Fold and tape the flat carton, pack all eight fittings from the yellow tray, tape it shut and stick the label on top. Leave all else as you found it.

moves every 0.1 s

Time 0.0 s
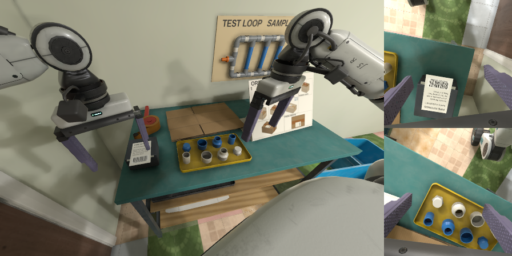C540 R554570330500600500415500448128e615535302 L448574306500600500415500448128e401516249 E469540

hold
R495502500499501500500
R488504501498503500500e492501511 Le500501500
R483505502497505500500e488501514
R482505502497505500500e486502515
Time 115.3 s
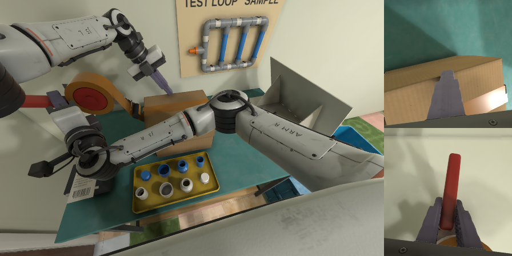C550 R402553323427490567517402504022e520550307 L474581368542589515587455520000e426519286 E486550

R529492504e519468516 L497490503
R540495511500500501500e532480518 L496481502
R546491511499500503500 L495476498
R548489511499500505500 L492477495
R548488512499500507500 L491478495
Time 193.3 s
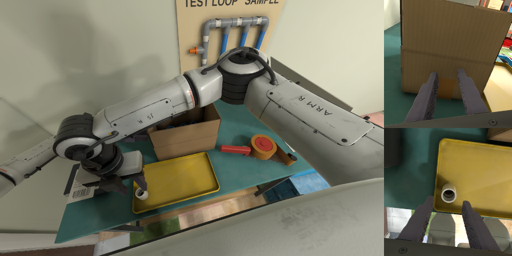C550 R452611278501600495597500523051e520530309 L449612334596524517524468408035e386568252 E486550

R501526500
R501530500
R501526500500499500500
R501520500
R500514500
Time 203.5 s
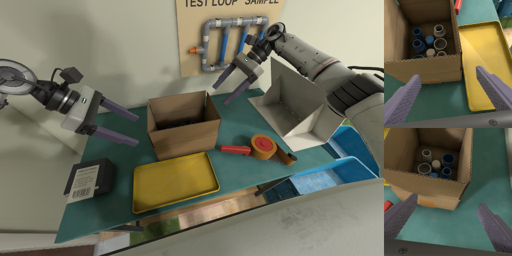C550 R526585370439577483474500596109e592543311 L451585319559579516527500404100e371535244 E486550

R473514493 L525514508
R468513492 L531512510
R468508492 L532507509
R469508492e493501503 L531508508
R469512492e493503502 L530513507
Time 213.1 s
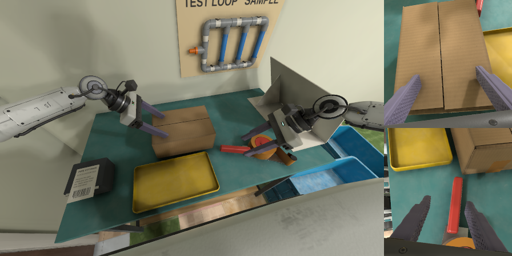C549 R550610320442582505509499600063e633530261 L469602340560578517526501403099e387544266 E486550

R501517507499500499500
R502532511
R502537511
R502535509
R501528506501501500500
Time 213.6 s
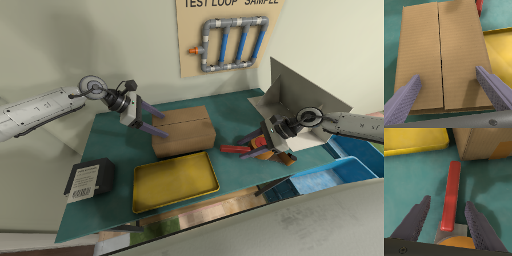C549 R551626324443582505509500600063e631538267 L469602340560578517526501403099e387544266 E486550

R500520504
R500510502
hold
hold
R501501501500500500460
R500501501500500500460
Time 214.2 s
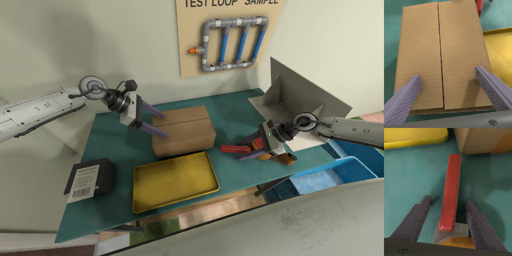C549 R551630325443582506509499600063e631541268 L469602340560578517526501403099e387544266 E486550

R500500501499500500460
hold
R500500501500500500460
R500501500500500499474
hold
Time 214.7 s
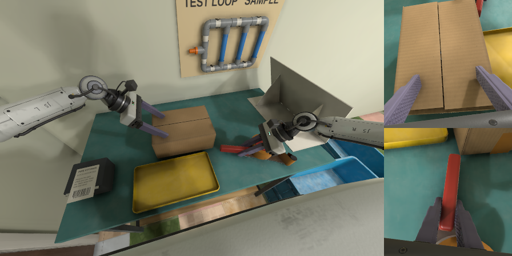C549 R551630325443582506509500600023e631541268 L469602340560578517526501403099e387544266 E486550

hold
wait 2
R499500501
R499494500
R499485499
R501473497
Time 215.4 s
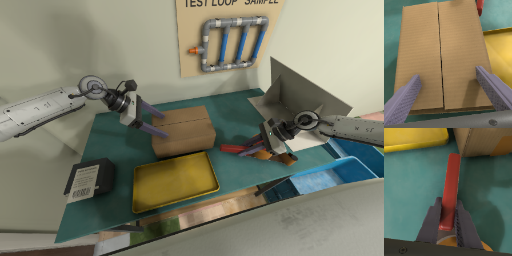C550 R551627324443582505509500600022e631539267 L468602340560578517526501403099e387544266 E486550

R501464494501500500500
R499461494503503502500
R497463495505505503500e505475478
R495473500508508505500
R495483506511510507500
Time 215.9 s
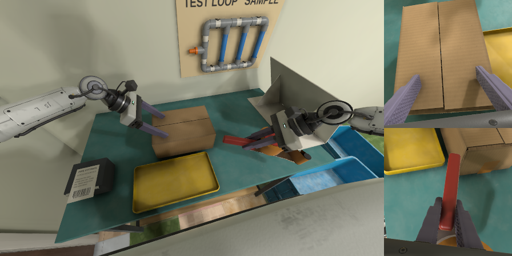C549 R550609322439578517517493598022e634526257 L469602340560578517526501403100e387544266 E486550

R496489508511511508500
R496490509511512508500
R496490509511512507500
R497489509511512507500
R498489509511512507500
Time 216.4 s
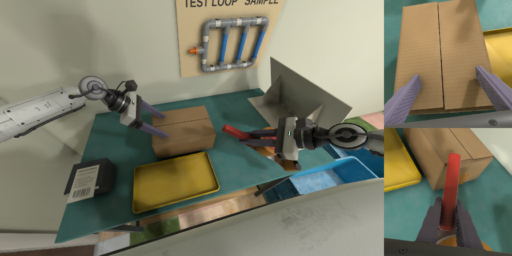C550 R547603326435560546541477588022e634521250 L469602340560578517526501403100e387544266 E486550

R498490509511512507500
R498490509511511507500
R498489509511511507500
R499488509511511507500
R499489510512511507500
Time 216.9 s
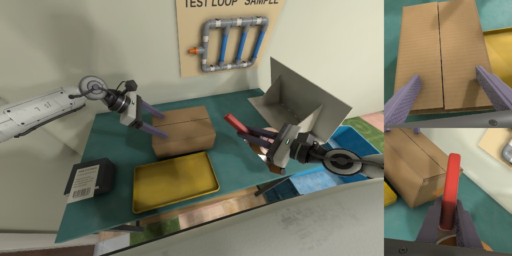C550 R545597330439540568561469573022e635526249 L468602340560578517526501403100e387544266 E486550

R497487512512510507500
R497486513513509507500
R497485515514508507500
R497483518514507507500
R496481523515505506500
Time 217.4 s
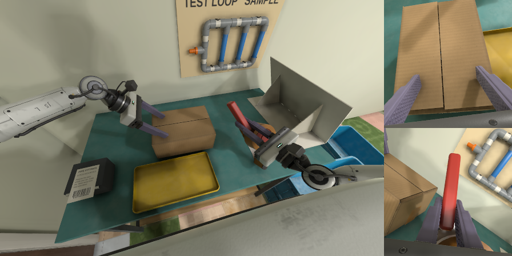C550 R544589338449509586578463550022e633536261 L468602340560578517526501403100e387544266 E486550

R494478526516501505500
R492476530516498505500
R490475533516496504500
R489474530515497506500
R488474525513500510500
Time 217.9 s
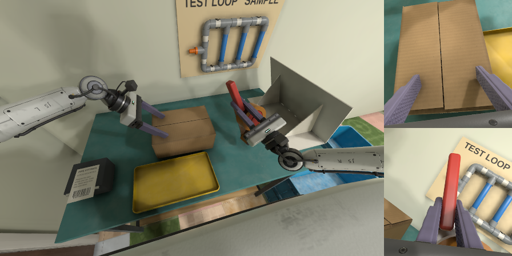C550 R539576354447476582582459541022e628545274 L468602340560578517526501403100e387544266 E486550

R488475519510503513500
R489477513508505514500e480517527
R490481508506506515500
R490484505506506515500
R490488504506506515500
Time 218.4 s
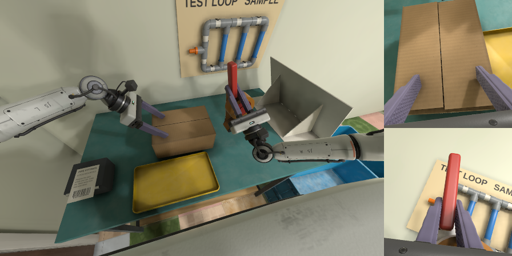C550 R534565360462453580592476530022e617555287 L469602340560578517526501403100e387544266 E486550

R491490503505506515500
R494494502503504509500
hold
R500500501500499500500
R500500501
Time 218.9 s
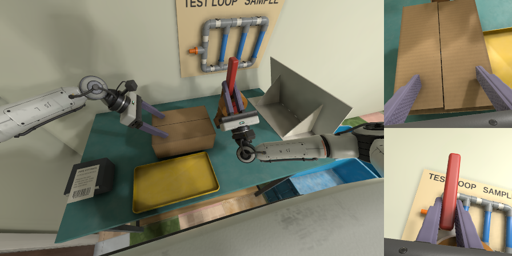C550 R531561360477443579597491522022e610562292 L468602340560578517526501403100e387544266 E486550

hold
hold
hold
R489506499
R480512496
R481509496
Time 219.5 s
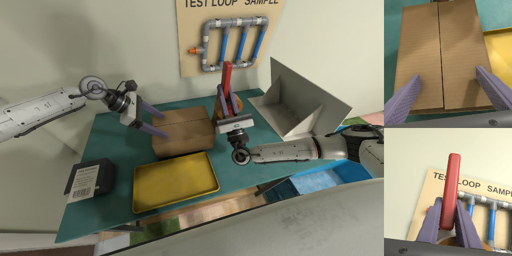C550 R525565359477443579597491523022e606565294 L469602340560578517526501403100e387544266 E486550

R486503498
R488500499
R487498498
R490488499500499503500
R495478500
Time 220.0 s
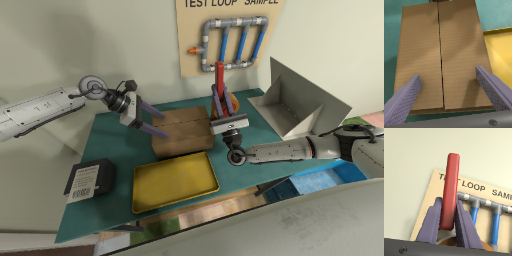C550 R521562358475443578597487521022e603567295 L468602340560578517526501403100e387544266 E486550

R497472500e502490504
R497472500e501490505
R497474500
R496477500
R491485499500499503500
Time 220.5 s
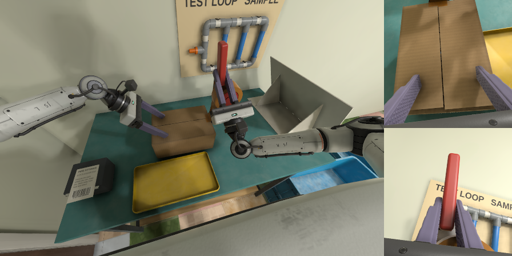C550 R520549358476443578597489522022e606561296 L468602340560578517526501403100e387544266 E486550

R486496498500499499500
R482501497500499496500
R479503497501500493500
R478504496501500492500
R478504496501500491500
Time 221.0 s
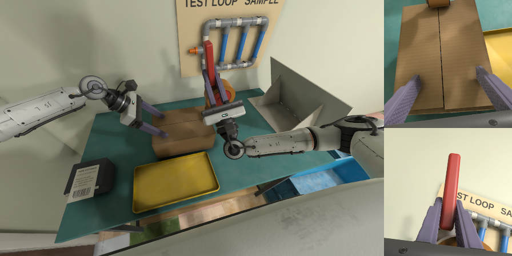C549 R510548355470443577595478521022e602563299 L469602340560578517526501403100e387544266 E486550

R478505497501500491500e491499507
R479506497501500491500
R478507497501499491500
R479507497501499492500 L498511499500500502460
R482507497501500492500 L492499506499500502460
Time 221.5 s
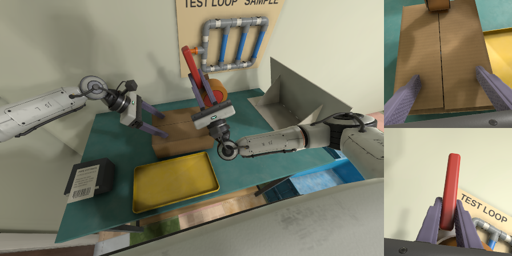C549 R498550353460446575590462520022e597563302 L468602340560578516526500403100e387544266 E486550

R485508498501500493500 L486487514496499501460
R490507499500500495500 L490484518494493500500
R494506499500500497500 L500491515492488501460
R496505499500500498500 L504498514491486502460
R496505500499500498500 L504499514491485501460
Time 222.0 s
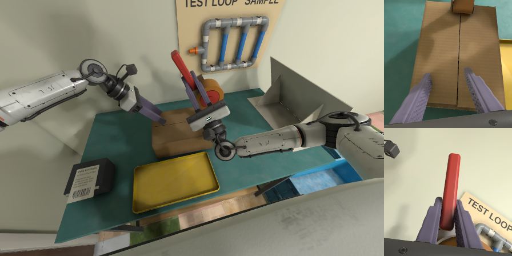C550 R494551351456449574586453519022e595563303 L466597348556581515542487410054e392540271 E486550

R496505500499500498500 L504499514491484501460
R496505499500500498500 L504499514491485501460
R496505499500500498500 L504499513491485501479
R496506499499500498500 L504500512491485501500
R496506499499500498500 L503501511491485501500
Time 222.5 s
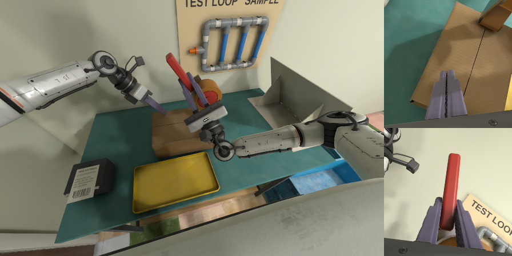C550 R491552351453450573584448518022e594563303 L468597355551585516566473430000e400537276 E486550

R496506499499500498500 L503502510491485501500e514491509
R495506500500500498500e497498503 L503503508491485501500
R495506500500500497500 L504503508491485500500
R495506499500500498500 L503503508491485500500
R495507499500500497500 L503503507491485501500
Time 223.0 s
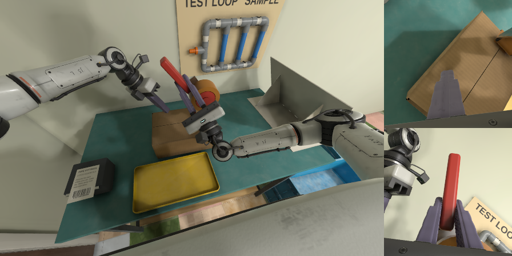C550 R487554350450452572580443517022e593563305 L469599359546588514583464458000e408533281 E486550

R495507500499500498500 L503502508491485501500
R496506500499500498500 L503503508491486501500
R495507499499500498500 L503503508491486501500
R495507499500500498500 L503503507491485501500
R496507499500500498500 L504503508491485501500
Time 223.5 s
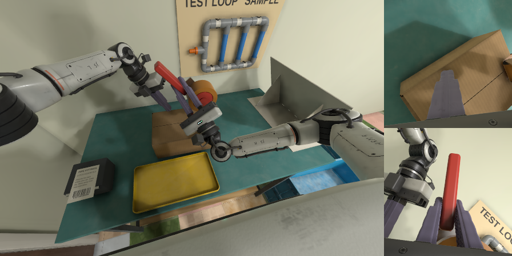C550 R484556349447455572576437517022e591563305 L471600363541590511591460486000e418533285 E486550

R496506500499500498500 L503504508491486501500
R498505500 L502503505495492501500
R500504500 L501502501499497500500
hold
L499500500
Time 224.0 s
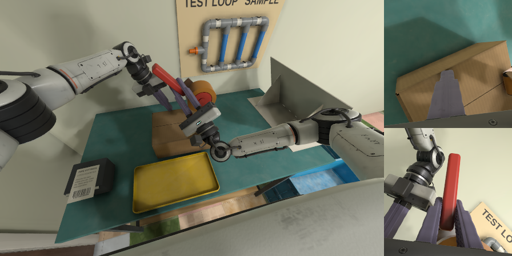C550 R483557349445456571574435516022e591562306 L472601365540591509592460502000e425534287 E486550

hold
hold
R492509498500500496500 L500505501499499500500
R482516496501500490500 L501510502498498500500
R479519496502500488500 L501513501
R478520496502500488500e486501506 L500512500
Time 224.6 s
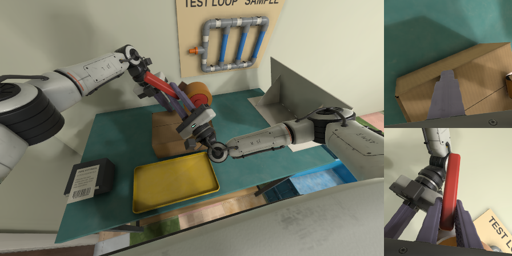C550 R477561347440462570564424514022e588563307 L472603365540591508592460504000e427535287 E486550

R472522495502500487500e480501508 L500510500
R464524493502500486500e473504509
R460522493501500488500
R459518492501500491500
R459511492500500496500
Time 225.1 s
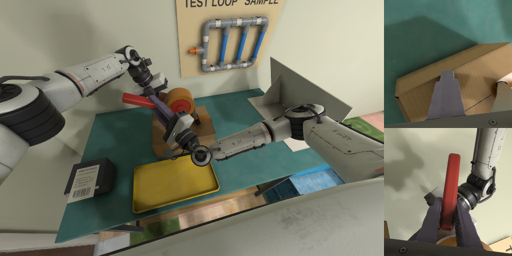C549 R457572343431475568541409508022e573564311 L472604366540591508591460504000e427536288 E486550

R459505492
R459503492499499501500e460509499
R459504492e459507498
R459503492499500501500
R460504492
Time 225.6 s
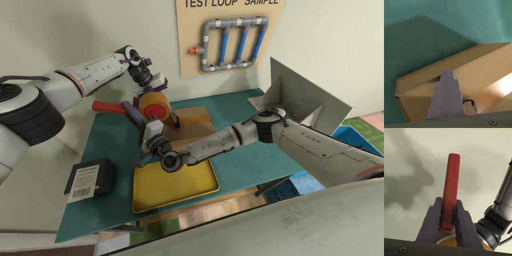C549 R434574338430477568538408508022e551568311 L472603366540591508591460504000e427536288 E486550

R461505492499500500500
R463508492499500498500
R464510493500500498500
R464510493500500497500
R468509494499500498500
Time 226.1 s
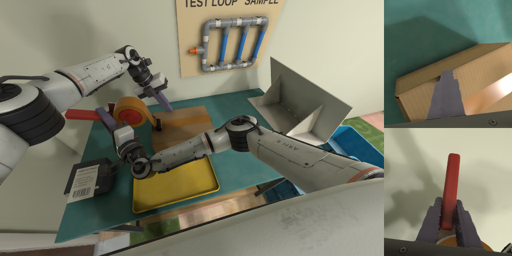C549 R413577333429482568530405506022e532570305 L472603366540591508591460504000e427536288 E486550

R472507495499500500500
R480509497
R488511498
R497511501
R503509502
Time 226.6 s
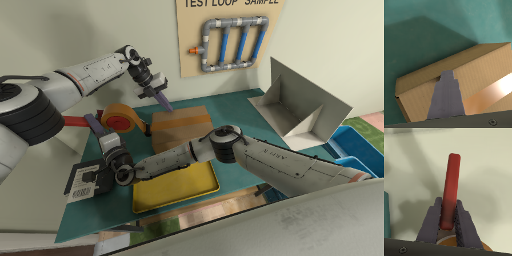C549 R404582331429482568531405507022e522572298 L472603366540591508591460504000e427536288 E486550

R505512502
R504514502
R504517503501500498500
R502517503
R498508501
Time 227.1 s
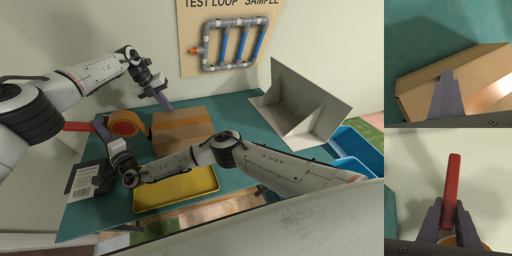C549 R405590331429481567532406508022e522576296 L472603366540591508591459504000e428536288 E486550

R494495498501501496500
R492479493501500494500e497486508
R493467490502500493500e499480513 L500509500500500501500
R496462489502500491500
R500465490502500491500 L500507500
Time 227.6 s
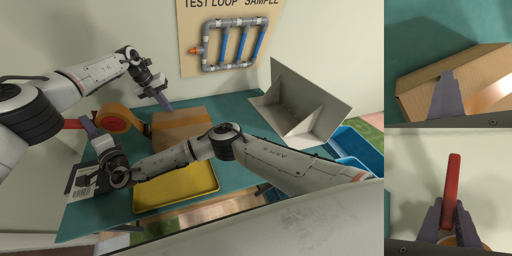C549 R402579326427487568522403505022e521569300 L472603366540591508591460504000e427536287 E486550

R514477498 L499499502
R529490506 L498490503
R540494510501500501500 L496481502
R544493510500500503500 L495476499
R547491511500500505500 L492476496
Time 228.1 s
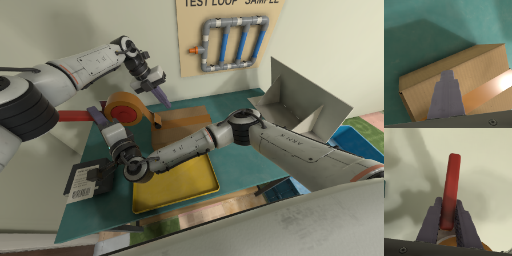C550 R418571328427488567520402505022e536566308 L470596366539592508592460504000e427532287 E486550

R548490512500500506500 L491477495
R549489512499500506500 L491479494
R546490510499500505500 L492480494
R528493506500500503500 L495487496
R509498503
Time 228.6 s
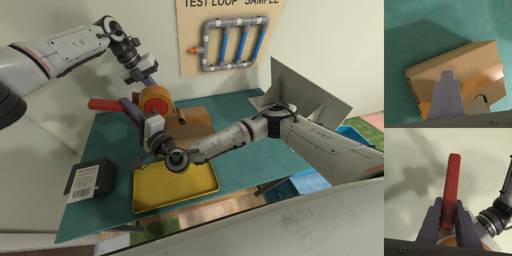C550 R441566333428483567530405507022e559564312 L466586363539592508592460504000e419526285 E486550

hold
hold
hold
hold
R500500499
hold
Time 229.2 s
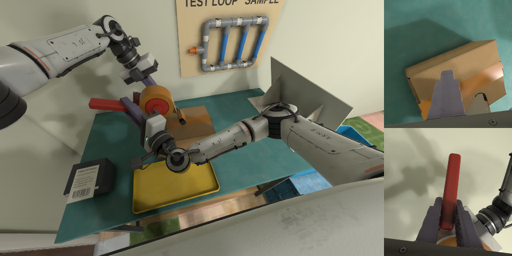C550 R441566333429482568530405507022e559565312 L466586363539592508592460504000e420526285 E486550

R501499499
hold
hold
R499499500501500499500
B500500502
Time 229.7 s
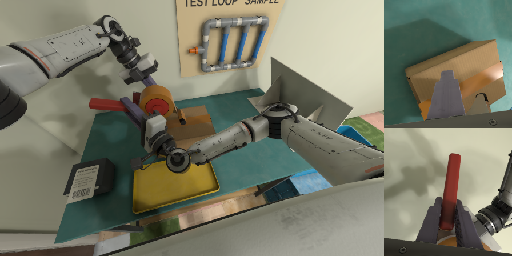C550 R441566333429482568530405507022e559565312 L466586363539592508592460504000e420526285 E486550

B500500510
R500500500 B500500521
L498500500 B500500532
R499500499 B500500542
L499500499 B500500551
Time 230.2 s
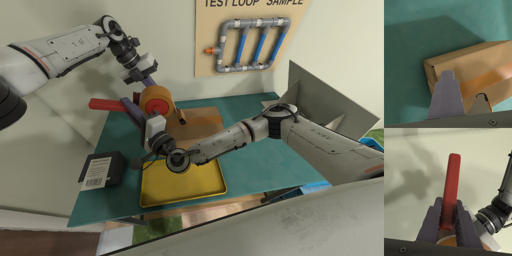C550 R441566333428482568530405507022e559565312 L466586363539592508592460504000e420526285 E486550

B500500559
R499499500 B500500565
B500500570
L499500500 B500500575
B500500578
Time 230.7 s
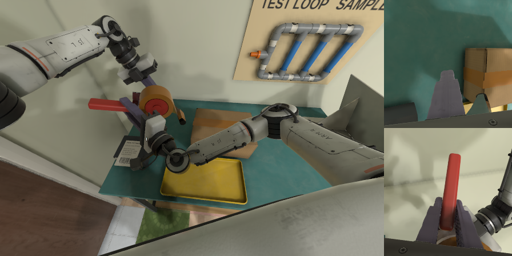C550 R441566333429482568530405507022e562565310 L465586363539592508592460504000e422526287 E486550

B500500578
R500500499 B500500577
B500500575
B500500571
R500499500 B500500566
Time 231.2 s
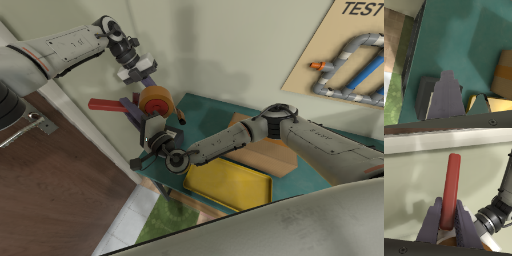C550 R441566333429482568530405507022e561565311 L465586363539591508592460504000e421526287 E486550

L501499499 B500500559
B500500551
R501499500 L501500500 B500500542
B500500532
L501500500 B500500522
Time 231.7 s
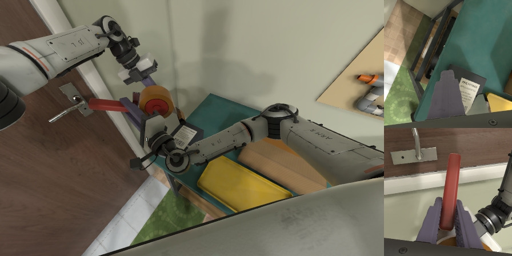C550 R441566333429482568530405507022e560565312 L466586363539592508592460504000e420526285 E486550

R501499500 B500500511
R502499501 L502500500
hold
hold
hold
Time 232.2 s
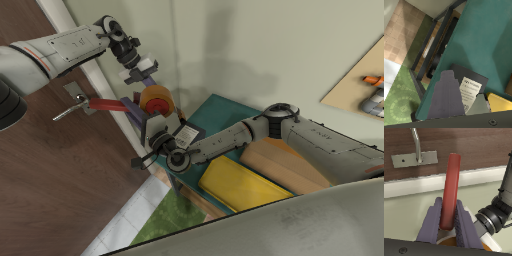C550 R441566333429482568530405507022e559565312 L466586363539592508592460504000e420526285 E486550

R503500502499501500500
R521502511495504503500
R541505521490507506500
R550506526488508507500
R550506526488509507500
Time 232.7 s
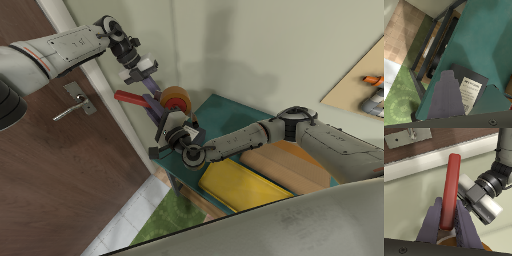C550 R456568341436486576539410517022e571566310 L466586363539592508592460504000e420526285 E486550

R549507526487509508500
R550507526487509508500e534495491
R550507526488510507500e533492491
R550508526488510507500e532492489
R549508525487509508500e532490488
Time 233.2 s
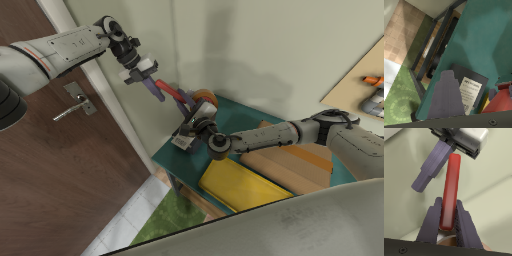C550 R486573357453500588559425531022e590564305 L466586363539592508592460504000e420526285 E486550

R549508525487509508500
R548508525487510507500
R546508524487510507500
R542509523488510507500
R541509523488511507500
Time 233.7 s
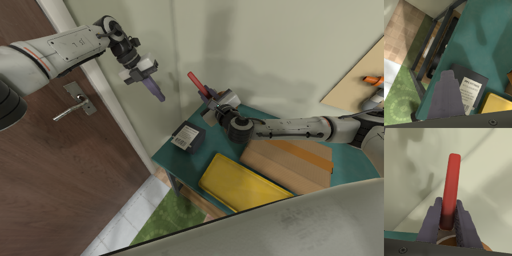C550 R511578371469516594575444535022e605558298 L466586363539592508592460504000e420526285 E486550

R538510523488512508500
R535510522488512508500
R531511520488512507500
R528511519489512507500
R525511519489513507500
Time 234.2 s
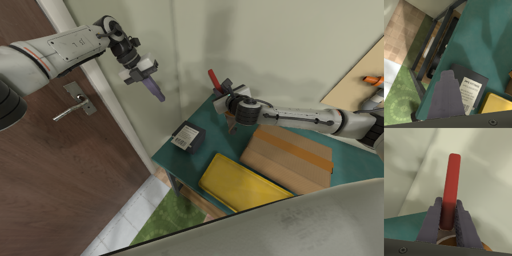C550 R529585383486533593590465526022e609554296 L466586363539592508592460504000e420526285 E486550

R522512518489513507500
R517512517489513507500
R515512516490514506500
R512512515490514506500e484499513
R509513514490515507500e482500514
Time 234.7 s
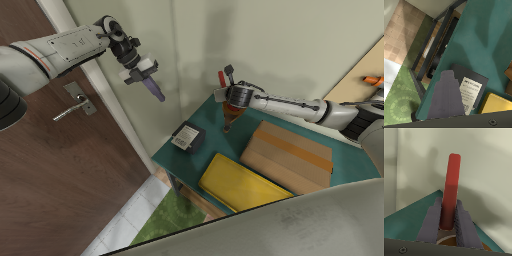C550 R537592392504550586598482506022e603555301 L466586363539592508592460504000e420526285 E486550

R505513513491515507500
R502513512491515506500
R501513512491515505500
R499514512491515506500
R498513511491515506500
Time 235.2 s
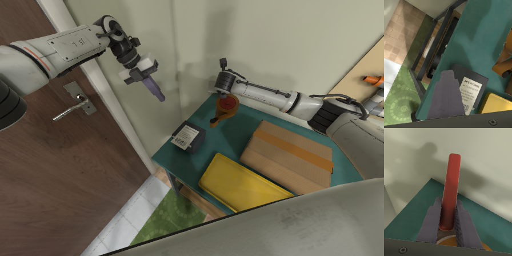C550 R538600400520565573598493479022e589557308 L466586363539592508592460504000e420526285 E486550

R498513511492515506500
R498513511492515506500
R498514510491515506500
R497515510491515507500
R497520510492514506500
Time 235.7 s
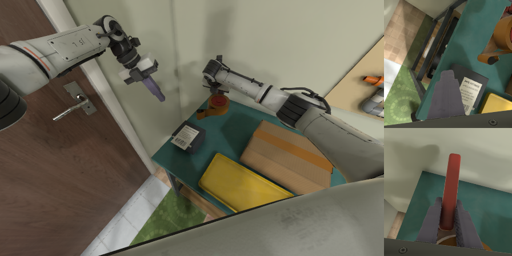C550 R537609406531578554588499452022e570557314 L466586363539592508592460504000e420526285 E486550

R497531507494510504500
R497540503497505503500
R499539501
R500529500499500500500
R500519499
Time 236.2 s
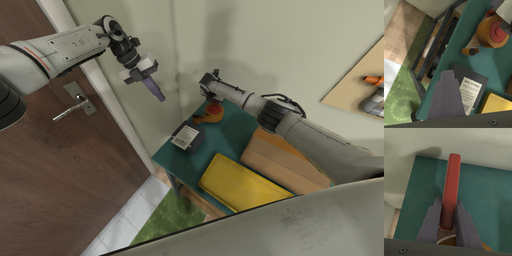C550 R536627408533581549584499445022e557561314 L466586363539592508592460504000e420526285 E486550

R499512499
R500506499
hold
hold
hold
R500501500500500500538
